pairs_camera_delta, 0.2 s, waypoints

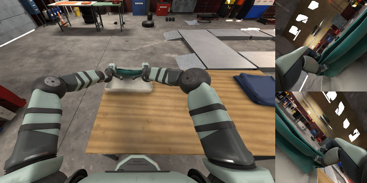R 45 -172 752, 0 9 100, 1 -100 9, 4, tips 14 25 105, 19 41 105, 1 41 107, -11 38 102. L -180 -174 773, 0 8 100, 0 100 -8, 6, tips 13 -26 105, 18 -45 106, 2 -43 106, -10 -40 103. Base. Head 0 50. Camera 1377, 0 -64 -77

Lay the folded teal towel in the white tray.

R: position x=+0 y=+19 z=-1 rotation rx=-2.1 ry=+0.0 rz=-0.1 grip=-4 thumb thumb_x=+3 thumb_y=+28 thumb_z=-11 index index_x=-3 index_y=-17 index_z=-8 middle middle_x=+3 middle_y=-9 middle_z=-5 ring ring_x=+1 ring_y=-3 ring_z=-2 | L: position x=-1 y=+17 z=-1 rotation rx=-1.8 ry=+0.1 rz=+0.0 grip=-6 thumb thumb_x=+3 thumb_y=-30 thumb_z=-12 index index_x=-3 index_y=+20 index_z=-10 middle middle_x=+2 middle_y=+10 middle_z=-6 ring ring_x=+1 ring_y=+5 ring_z=-2 | head pan=-0.1 tilt=-0.1
